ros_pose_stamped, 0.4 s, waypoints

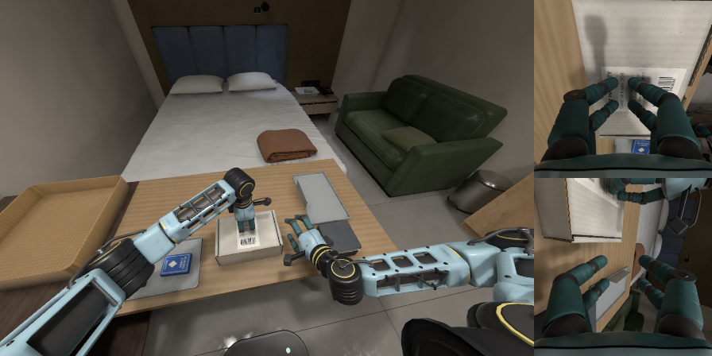R 405 -154 944, 86 18 -47, 46 10 88, 40, tips 19 -28 131, 19 28 131, -19 28 131, -19 -28 131. L 486 -5 880, 2 -2 -100, -100 0 -2, 11, tips 19 14 131, 19 -14 131, -19 -14 131, -19 15 131. Base. Camera 133 -16 1458, 70 -13 -70, -18 -98 0
right_pose: {position: {x: 0.4053, y: -0.1542, z: 0.9437}, orientation: {x: 0.540, y: 0.666, z: 0.400, w: 0.323}}
right_gripper: {position: 0.0401}
right_thumb: {thumb_x: 0.0186, thumb_y: -0.0280, thumb_z: 0.1312}
right_index: {index_x: 0.0186, index_y: 0.0282, index_z: 0.1309}
right_middle: {middle_x: -0.0186, middle_y: 0.0279, middle_z: 0.1313}
right_ring: {ring_x: -0.0186, ring_y: -0.0281, ring_z: 0.1309}
left_pose: {position: {x: 0.4865, y: -0.0053, z: 0.8802}, orientation: {x: -0.708, y: 0.707, z: -0.014, w: 0.001}}
left_gripper: {position: 0.0114}
left_thumb: {thumb_x: 0.0185, thumb_y: 0.0138, thumb_z: 0.1314}
left_index: {index_x: 0.0186, index_y: -0.0138, index_z: 0.1310}
left_middle: {middle_x: -0.0186, middle_y: -0.0138, middle_z: 0.1310}
left_ring: {ring_x: -0.0186, ring_y: 0.0148, ring_z: 0.1314}
base: {forward: 0.0000, left: 0.0000, turn_left: 0.000}

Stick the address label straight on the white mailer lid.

right_pose: {position: {x: 0.4183, y: -0.1961, z: 0.9499}, orientation: {x: 0.523, y: 0.680, z: 0.408, w: 0.311}}
right_gripper: {position: 0.0403}
right_thumb: {thumb_x: 0.0185, thumb_y: -0.0284, thumb_z: 0.1312}
right_index: {index_x: 0.0186, index_y: 0.0284, index_z: 0.1308}
right_middle: {middle_x: -0.0186, middle_y: 0.0279, middle_z: 0.1315}
right_ring: {ring_x: -0.0186, ring_y: -0.0282, ring_z: 0.1309}
left_pose: {position: {x: 0.4818, y: -0.0055, z: 0.8872}, orientation: {x: -0.708, y: 0.706, z: -0.013, w: 0.000}}
left_gripper: {position: 0.0116}
left_thumb: {thumb_x: 0.0185, thumb_y: 0.0136, thumb_z: 0.1313}
left_index: {index_x: 0.0186, index_y: -0.0145, index_z: 0.1311}
left_middle: {middle_x: -0.0186, middle_y: -0.0142, middle_z: 0.1308}
left_ring: {ring_x: -0.0186, ring_y: 0.0138, ring_z: 0.1313}
base: {forward: -0.0001, left: 0.0001, turn_left: 0.000}
